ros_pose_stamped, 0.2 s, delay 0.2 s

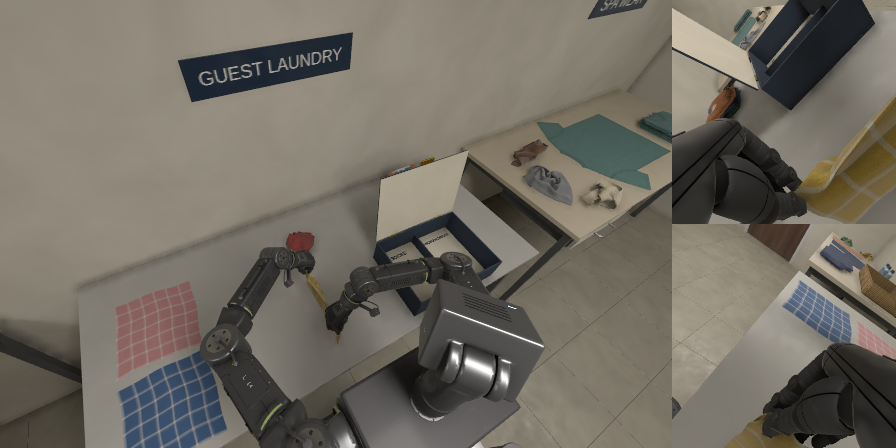R 341 -2 157, -15 -3 -99, 3 100 -3, 0, tips 13 33 106, 20 43 106, 3 42 106, -11 38 102, -23 40 92. L 579 -2 161, 11 -5 -99, -4 100 -6, 0, tips 13 -31 106, 19 -42 105, 3 -42 107, -10 -38 102, -24 -40 92. Base. Camera 51 213 1116, 54 -33 -77, -47 -88 5
right_pose: {position: {x: 0.3412, y: -0.0024, z: 0.1571}, orientation: {x: -0.017, y: -0.997, z: 0.014, w: 0.076}}
right_gripper: {position: 0.0000}
right_thumb: {thumb_x: 0.0133, thumb_y: 0.0328, thumb_z: 0.1061}
right_index: {index_x: 0.0197, index_y: 0.0427, index_z: 0.1057}
right_middle: {middle_x: 0.0026, middle_y: 0.0416, middle_z: 0.1061}
right_ring: {ring_x: -0.0107, ring_y: 0.0381, ring_z: 0.1021}
right_little: {little_x: -0.0230, little_y: 0.0403, little_z: 0.0920}
left_pose: {position: {x: 0.5794, y: -0.0017, z: 0.1609}, orientation: {x: -0.023, y: 0.998, z: -0.027, w: 0.053}}
left_gripper: {position: 0.0000}
left_thumb: {thumb_x: 0.0131, thumb_y: -0.0308, thumb_z: 0.1058}
left_index: {index_x: 0.0194, index_y: -0.0422, index_z: 0.1054}
left_middle: {middle_x: 0.0028, middle_y: -0.0418, middle_z: 0.1065}
left_ring: {ring_x: -0.0101, ring_y: -0.0384, ring_z: 0.1022}
left_little: {little_x: -0.0236, little_y: -0.0402, little_z: 0.0919}
base: {forward: 0.0000, left: 0.0000, turn_left: 0.000}

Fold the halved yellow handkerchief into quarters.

right_pose: {position: {x: 0.3416, y: -0.0056, z: 0.1283}, orientation: {x: -0.017, y: -0.997, z: 0.042, w: 0.063}}
right_thumb: {thumb_x: 0.0136, thumb_y: 0.0517, thumb_z: 0.1005}
right_index: {index_x: 0.0170, index_y: 0.0324, index_z: 0.1019}
right_middle: {middle_x: 0.0035, middle_y: 0.0364, middle_z: 0.1036}
right_ring: {ring_x: -0.0107, ring_y: 0.0380, ring_z: 0.1021}
right_little: {little_x: -0.0230, little_y: 0.0402, little_z: 0.0920}
left_pose: {position: {x: 0.5802, y: -0.0044, z: 0.1331}, orientation: {x: -0.048, y: 0.993, z: -0.063, w: 0.083}}
left_thumb: {thumb_x: 0.0134, thumb_y: -0.0474, thumb_z: 0.1000}
left_index: {index_x: 0.0173, index_y: -0.0335, index_z: 0.1016}
left_middle: {middle_x: 0.0036, middle_y: -0.0360, middle_z: 0.1035}
left_ring: {ring_x: -0.0101, ring_y: -0.0391, ring_z: 0.1022}
left_little: {little_x: -0.0235, little_y: -0.0409, little_z: 0.0919}
